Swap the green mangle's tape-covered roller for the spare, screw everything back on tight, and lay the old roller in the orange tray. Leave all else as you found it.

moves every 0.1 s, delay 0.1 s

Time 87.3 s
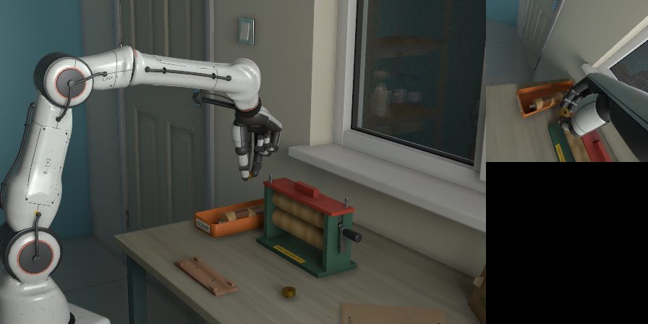C516 R509629703499600499527501596018t521548676i534587678m509588678r486561579l469559572e415562621

R533484505501493500500
R522498503501495499500
R511508501
R503507500
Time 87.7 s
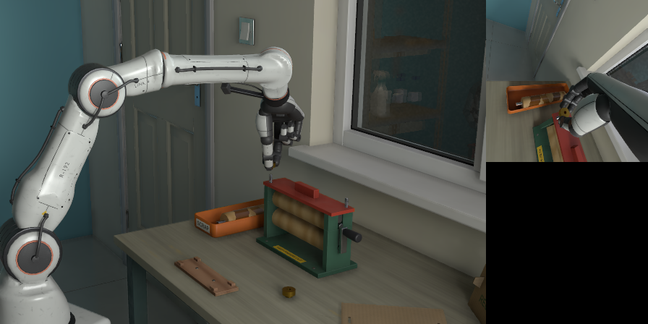C516 R519626704499600500520500598018t521548676i534587678m509588678r486561579l469559572e425567625

R500502500500500500500
hold
R499499500500500499500
R499499499
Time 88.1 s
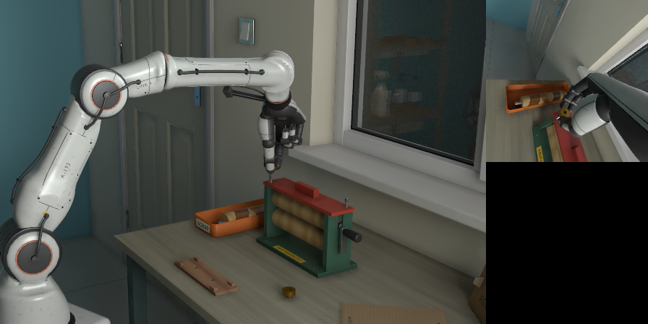C516 R520628704499600500520500598018t521548676i534587678m509588678r486561579l469559572e426567625

hold
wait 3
R498499499
hold
hold
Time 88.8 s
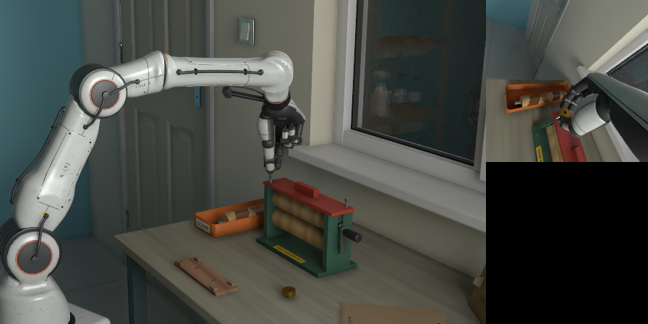C516 R520628704500600500520500598018t521548676i534587678m509588678r486561579l469559572e426567625

hold
R499499498
R498500498
R498502498
R499504499
R499506499
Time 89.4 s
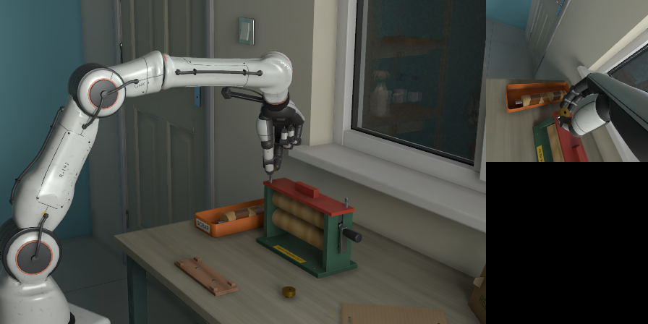C516 R519629704500600500520500598018t521548676i534587678m509588678r486561579l469559572e425567625

R499508499
R499508499
R499507499500502500500
R499504499500514500500
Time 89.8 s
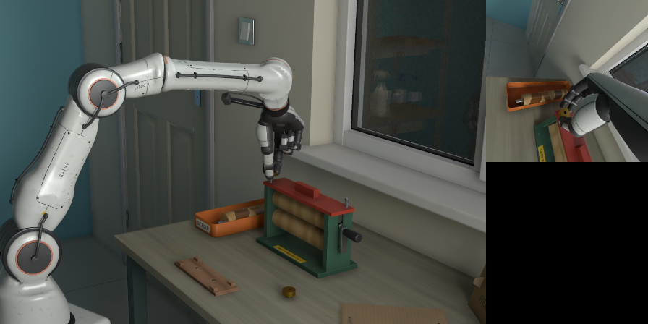C516 R519633704500600500520500598018t521548676i534587678m509588678r486561579l469559572e425567625

R499501500500526500500
R498500500500531499500
R498500500500530499500
R499500500499527499500
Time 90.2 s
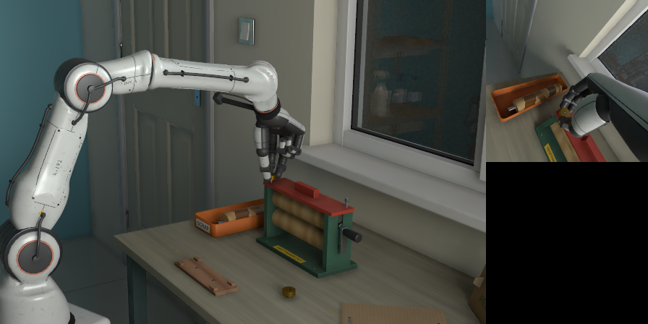C516 R519633704499600500550500587018t521547676i534586678m509587677r486561579l469559572e417563623

R499500500499526499500
R499500500499527499500
R499500500499527500500
R499500500499526500500
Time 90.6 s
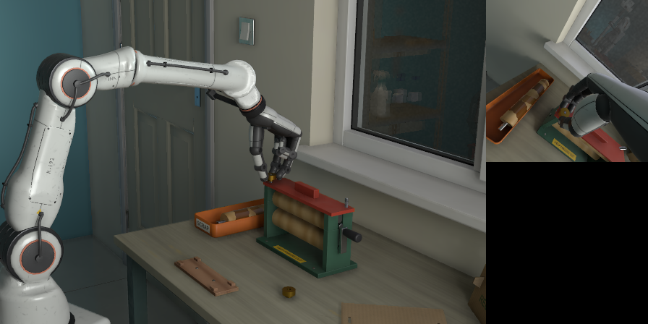C516 R519633704500600501581500559018t521547676i534586678m509587677r486561579l469559572e411561622

R499500500499527499500
R499500500499530499500
R499500500499533500500
R499499500498528500500
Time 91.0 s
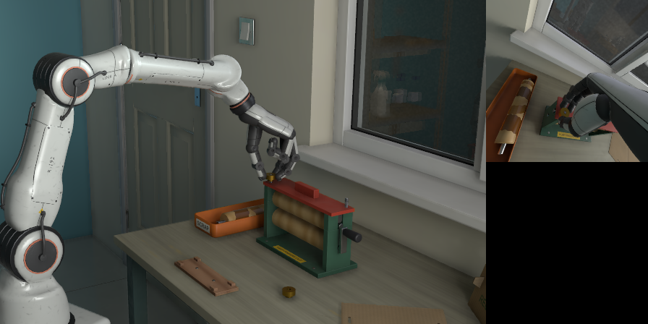C516 R519633704500600501598500520018t521547676i534586678m509587677r486561579l469559572e409561625

R500499500498515500500
hold
hold
R509499502500499500500t504523492i498488496m500489495
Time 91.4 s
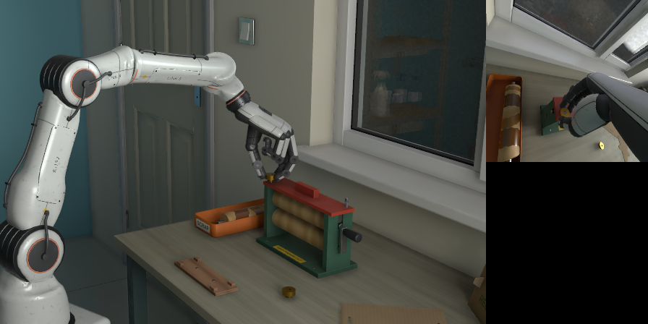C516 R519633704500600500600500494018t521547676i534586678m509587677r486561579l469559572e411563629

R517498506500498500500t501509498i499496499m500496499
R521498511500496500500t501502500i500503501m500502501
R522499513500495499500t503506499i501508502m500505501
R522501506500495499500t500510498i501506501m500506501
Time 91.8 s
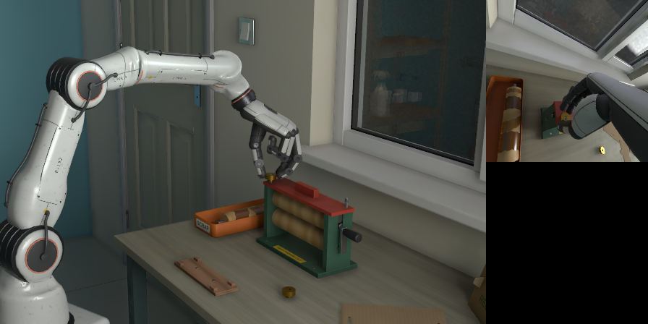C516 R523633707499600500600501497027t521534679i533582677m509584676r486561579l469559572e415565632

R520500499501494499500t497505498i501504500m500504500
R516499492501494499500t496497499i500506500m500506500r500499501l500499501
R512498487501494499500t498489499i500511500m500510500r500496504l501498505
R504499484501494499500t499489500i500510500m500509500r500498505l501498504
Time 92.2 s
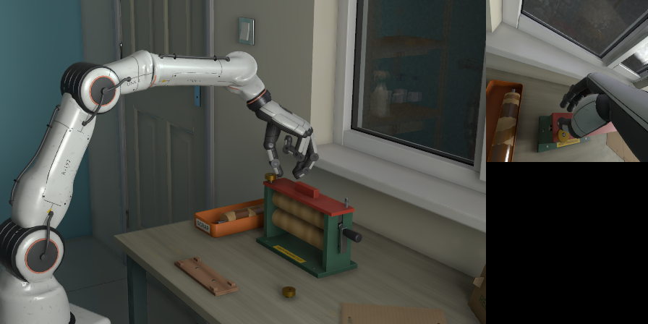C516 R532633708500600500600500505027t522543676i534590678m509591677r486561580l469559572e420567634

R497499483500494499500m500506501r500498509l501498507
R489499486500494500500t499493501
R484499491500495500500t500492501r500500503l500500504
R481500499500495500500t501491502r500500503l501500502
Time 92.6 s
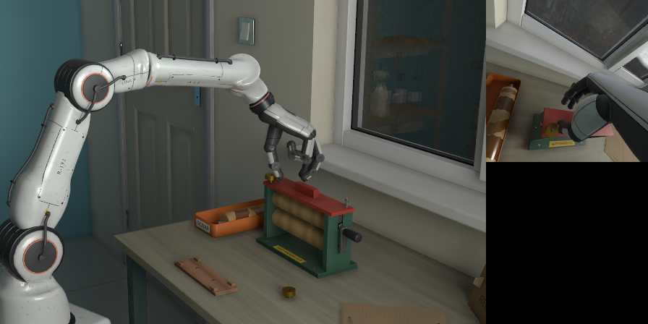C516 R531633702500600500599500515042t520537675i534600678m509600678r486557589l469556580e417564629

R481500507500494500500r500500503l501500502
R484500514500495500500t504494502r500500503l501500502
R490500517500495500500t505498501r500500502l500500502
R498500519500494501500t505501500l500499502
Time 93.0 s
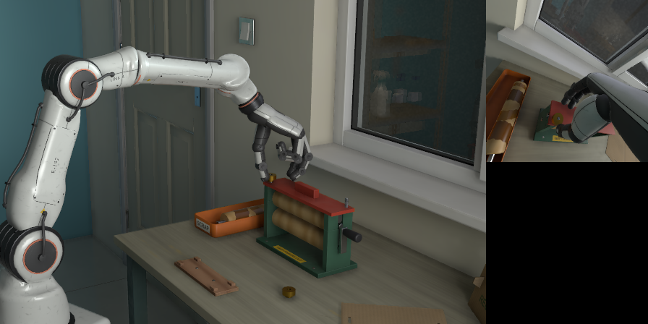C516 R524633704501600500597499523052t519527677i534600678m509601678r486558592l470556583e413562626

R505499518501495501500t504504499
R511500513501495500500t502506499
R516499507501494500500t500507499
R517499498501494500500t499507499
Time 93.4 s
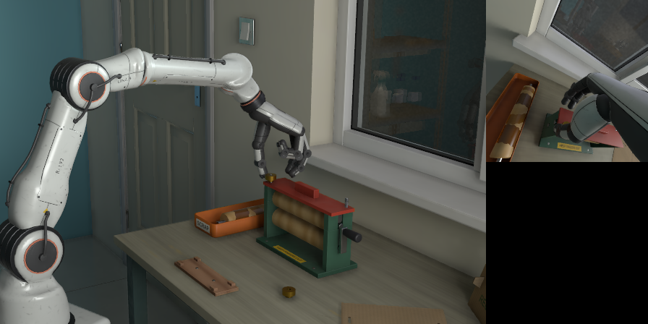C516 R526633712500600500595500531052t524527677i534600678m509601678r486557594l469555585e417565630

R515499491501495499500t497506499
R510499485500495499500t494503499
R504499481500494500500t492499500
R495500482501494500500t493496501
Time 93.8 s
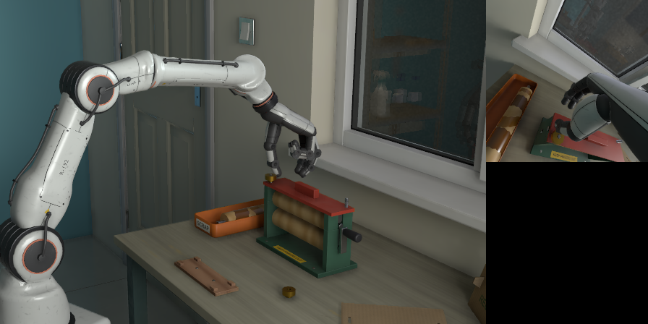C516 R532633710500600500592500539041t526538676i534600678m509601678r486557594l469555585e420566631

R488500485501494500500t494493501
R482499491500494500500t497492501
R480500498500494500500t500492501
R481500507500495500500t503493501
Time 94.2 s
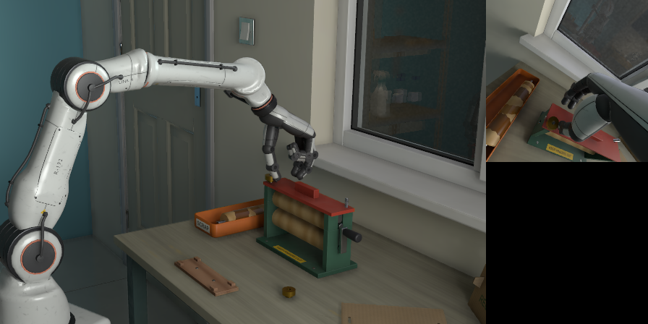C516 R528633704500600500588500547044t516536676i534600678m509601678r486557594l469555585e416563625

R485500513500495500500t505496501
R492500517500495500500t506500501
R498500519500495501500t506503500
R506500517500494501500t506508500
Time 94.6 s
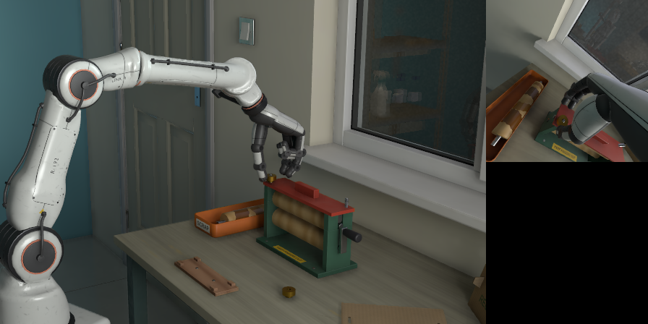C516 R522633709501600500584499554055t517524677i534600678m509601678r486557594l469555585e414563625

R512501512500494500500t503509499
R516500504501495500500t500509499
R517500497501495500500t497508499
R514499490501494499500t495505499
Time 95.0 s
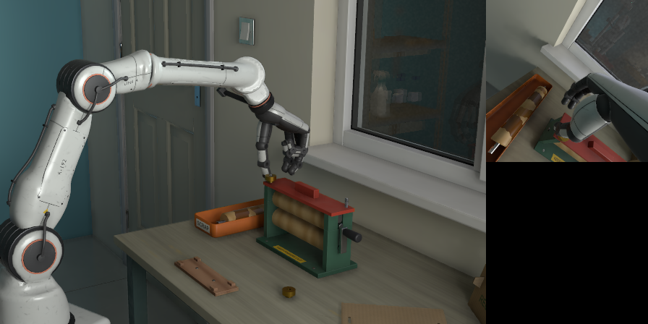C516 R526634715499600500579501561048t528532677i534600678m509601678r486557594l469555585e420566630

R509499484501494499500t492500500
R502499482500494500500t493497500
R494500483500494500500t494493501
R487500487500495500500t497491501
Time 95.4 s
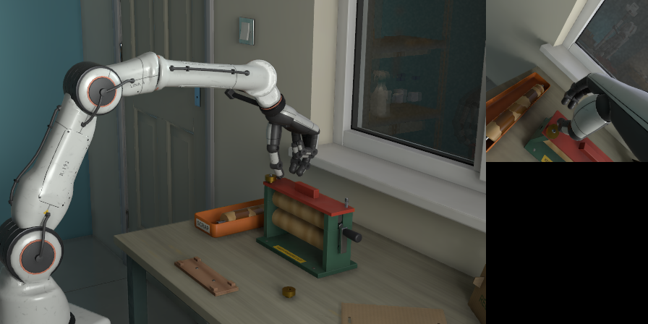C516 R530634710500600500573500568038t521541675i534600678m509601678r486557594l469555585e422566628

R482499492500495500500t500491502
R481499500500494500500t503492502
R481500508500494501500t506494501
R486501514500495501500t507498500
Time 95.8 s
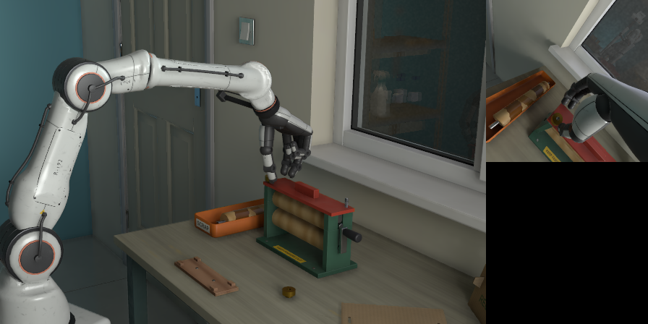C516 R523634707501600500566499575050t516529677i534600678m509601678r486557594l469555585e417563625

R491500517500495501500t507502500
R499500518500495500500t506506500
R507500516500495500500t503508499
R512499510501494500500t500509499
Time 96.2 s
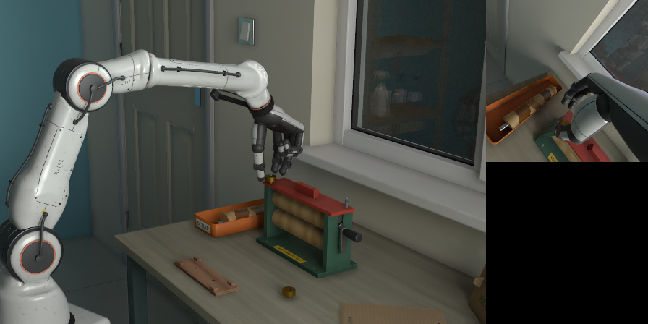C516 R521634714500600500560500580054t525525678i534600678m509601678r486557594l469555585e420565628

R516499504501494500500t497510499
R516499496501494500500t494510499
R515500489500494499500t491508499
R510499483500494499500t488502499
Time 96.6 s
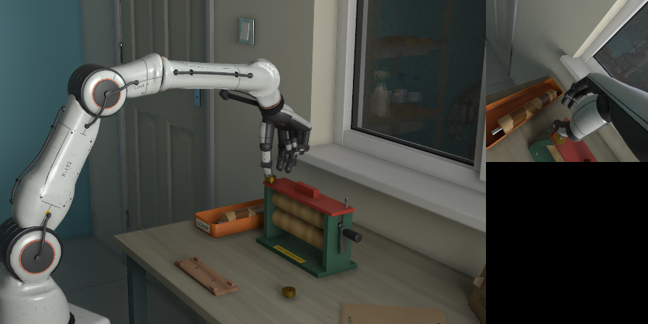C516 R525634717499600500554501584044t531535677i534600678m509601678r486557594l469555585e425568630

R502500481500494500500t490496500
R494500482500494500500t492491501
R488500484500494500500t491483503
R483499488500494500500t492474505
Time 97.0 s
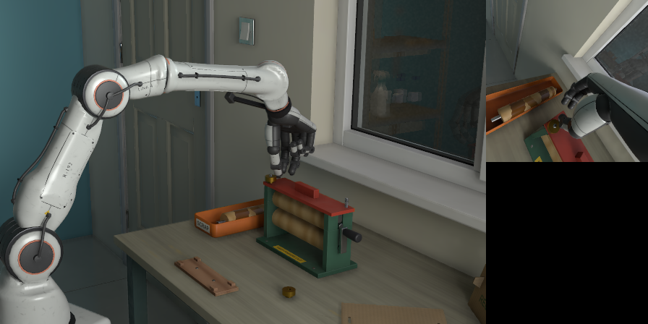C516 R527634711500600500546500589026t523553672i534600678m509601678r486557594l469555585e426568628

R481498491499494500500t494465507
R484498485t499456508
R487497478t500448509
R490496479t506438510
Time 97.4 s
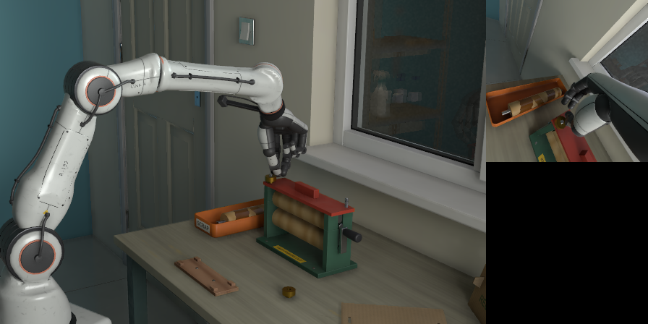C516 R522635709502600501539499592013t511566667i534600678m509601678r486557594l469555585e422565625

Rt508428510
Rt512425511
Rt516425511
R498498498500500500500t521426511i500498500m501498500 B500500500
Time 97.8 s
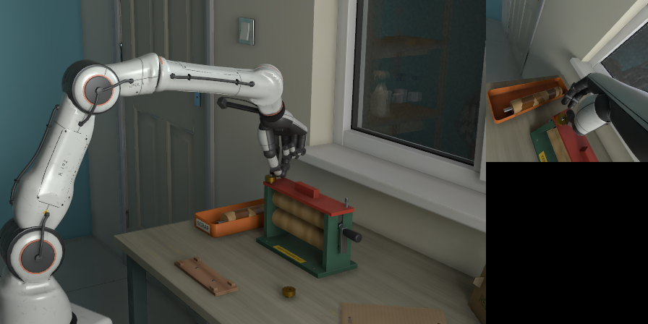C516 R522635708501600501538498593010t511569665i534600678m509600678r486557594l469555585e421565624

Rt524425511
Rt526431507m500499500
Rt522435505
Rt524435505
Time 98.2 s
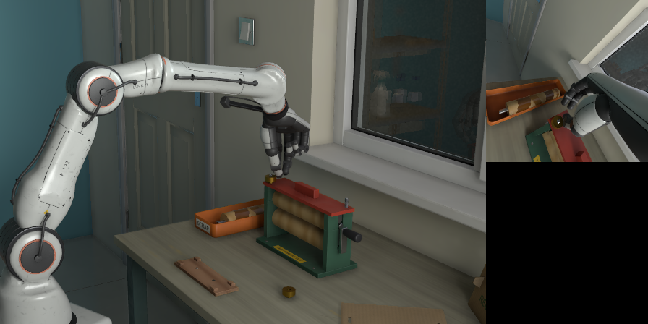C516 R524634710503600503536496593020t515557671i534598678m509599678r486557594l469555585e423566626

Rt525435504
R490503492t525435504
R490503493t526435504
R490503493t526436504
R490503493t526436503
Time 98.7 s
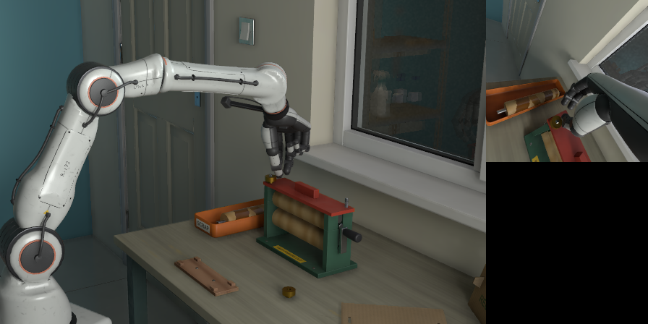C516 R525634710504600503536496593022t517556672i534598678m509599678r486557594l469555585e424566626

R490503493t526437503
R490503494
Rt525438502
R490504494
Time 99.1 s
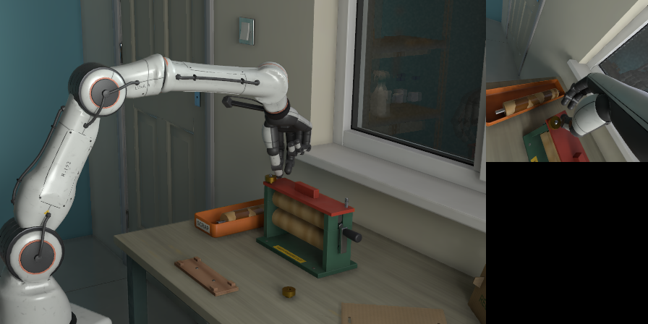C516 R526634710504600503536496593024t519553673i534598678m509599678r486557594l469555585e424566626

R490504495
R490503497i500501501
R491503501
R493501505t523442501
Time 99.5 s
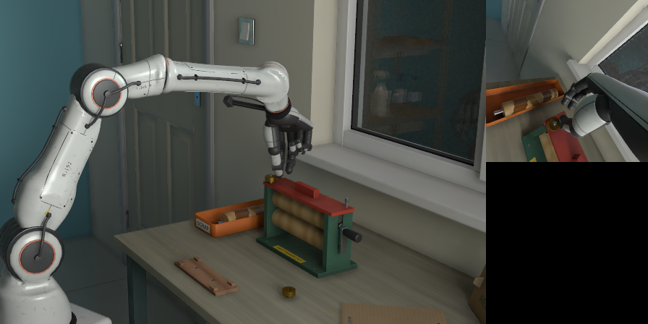C516 R526634711504600503536496593028t521549674i534599678m509599678r486557594l469555585e425567627

R493496507
R491491502t522450500
R486486492499503503500t522456499
R481484482498504504500t522459499
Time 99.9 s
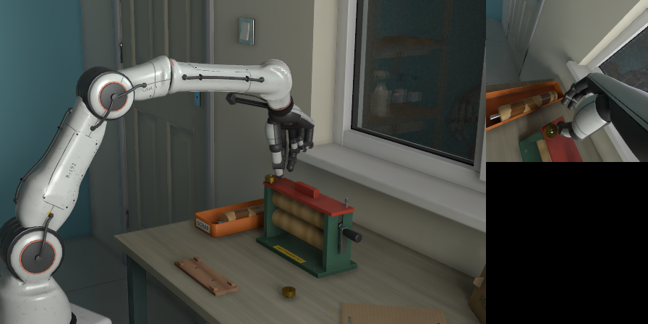C516 R527632715503600502535497593044t519534677i534599679m509599678r486557594l469555585e427568628

R478495476497505504500t517470499
R484499479498504503500t490522501
R487500483498503503500t482534501
R491499487t485529499
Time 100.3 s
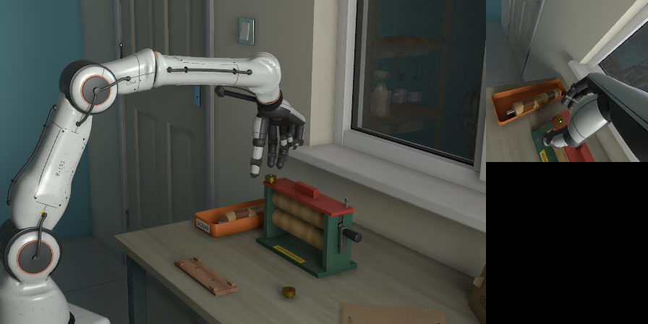C516 R519629707500600501539500592074t536504677i534599679m509599678r486557594l469555585e420565624

R495499493
Rt498506499
hold
hold
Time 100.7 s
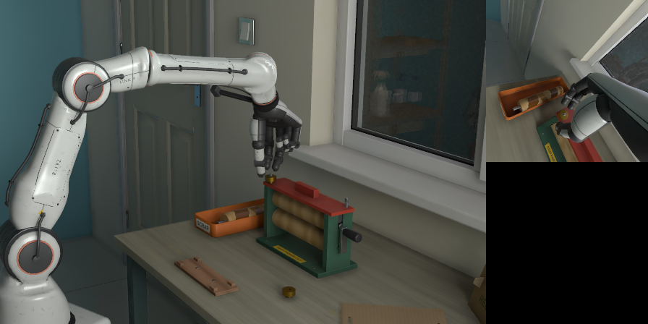C516 R517629703498600499541501591045t522533677i534599679m509599678r486557594l469555585e418563623

hold
R502504500500500499500t500501500i500496499m500498500
R504509501t500504500i500493499m500495500
R504511501501499499500m500495500
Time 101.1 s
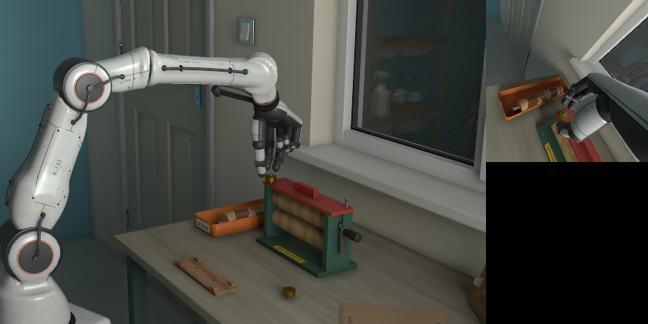C516 R517630703498600499541501591043t522534677i534598678m509598678r486557594l469555585e419563623

R503509500t500504500i500496500m500495500
R502505499t500504500i500496500m500495500
R500502500500500499500t500504500i500496500m500495500
R500500500t500504500i500496500m500495500
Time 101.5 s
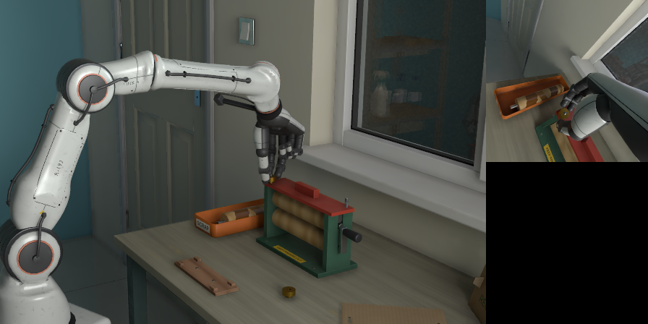C516 R519634704499600500540501592032t522539677i534591678m509592678r486557594l469555585e420564624

Rt500504500i500496500m500495500
Rt499504500i500496500m500494500
Rt499504500i499501500m500500499
Rt500506498i499497499m500496498
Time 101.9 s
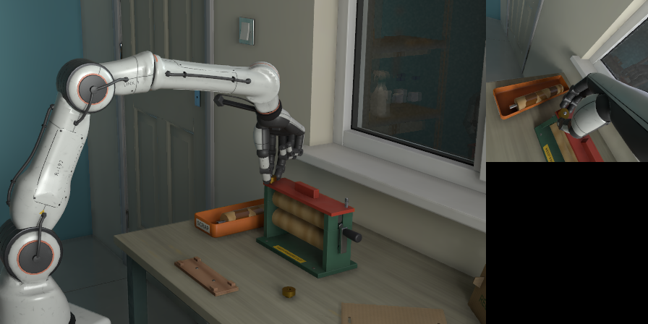C516 R519634704500600500540500592022t522543677i534587678m509586679r486557594l469555585e420564624

R499500498t502519494i498490497m499489495r500500497l501501497
Rt503531488i497483494m499483492r500500496l501501496
R499499499500502500500t504534487i497482494m499482492r500500496
R499499499500513500500i497482494m499482492r500500496l501501496
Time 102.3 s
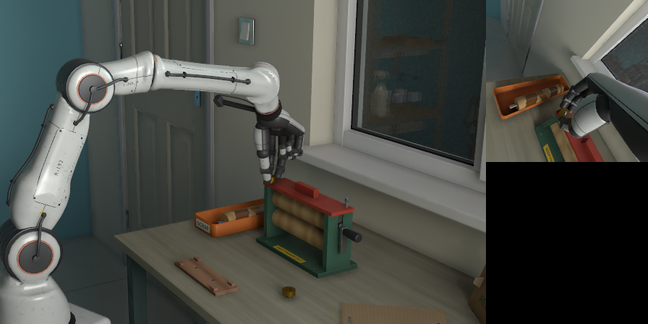C516 R519635704500600500540500592019t521546676i534587678m509586678r486557590l470556581e420564624

R499499499500524499500r500500496
R499499499500528499500r500501496l501501497
R500499498499527499500t509534487r500501496l500501497
R500499498499527500500
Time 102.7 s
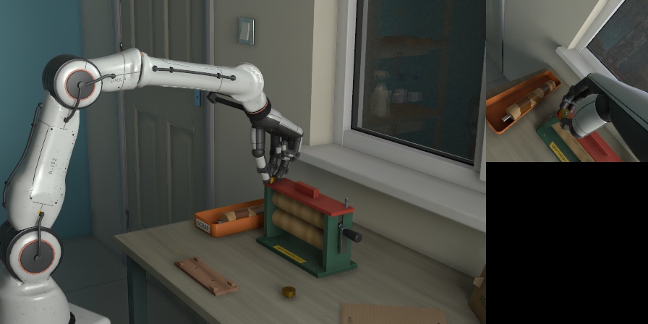C516 R519634704500600501568500573018t515546675i534584677m509587678r486558586l470557577e414562622

R501499498499527499500t514534487m499478490r499501496l500501497
R501499497499528499500
R501499496499530500500t519534487i497488495r499501497l500501497
R501499496499533500500
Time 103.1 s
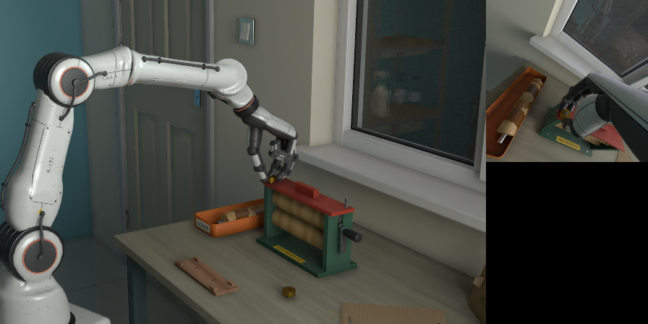C516 R519635705500600501592500540016t512548675i534581677m509589679r486559581l469559574e410561623

R501498496498534499500t520533488m498476489r500502498
R501498496498534500500
R502498495498536500500t522532488r500502499
R502498495498536500500
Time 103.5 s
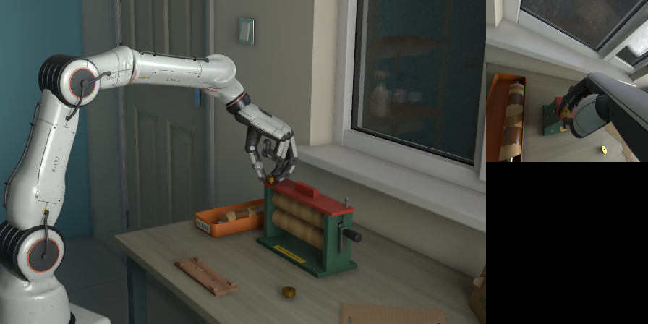C516 R519635706501600501599500486014t511549674i535580676m507589679r486561579l469559572e412563631

R501498495498527500500t524532488
R500498494499513501500
Rt527533487m500475488
R500498493499504501500
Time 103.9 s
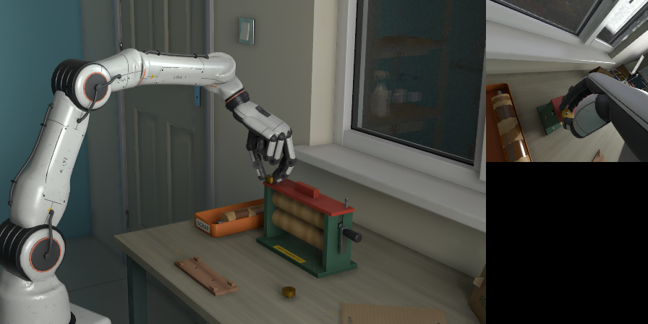C516 R519634706501600501594499465014t510549674i535579676m507589679r486561579l469559572e415566636

Rt528533487i496490496m500474488
Rt524532488m500476489
Rt514515496i498495498m500488495
Rt500499500i500500499m499500500
Ri500501500m499500500
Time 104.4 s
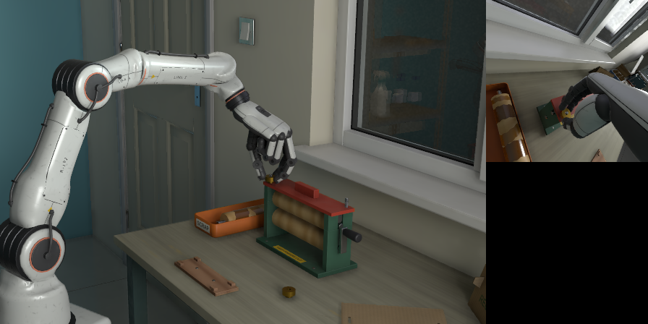C516 R519634706501600501594500465015t510549674i535579676m509590679r486561579l469559572e416566636

Rt501498500i499502500m499501500
Rt501498500i499503500m499501499
Rt501497500i500504500m499502499
Rt505490501i501514501m500507499r500499502l500499502
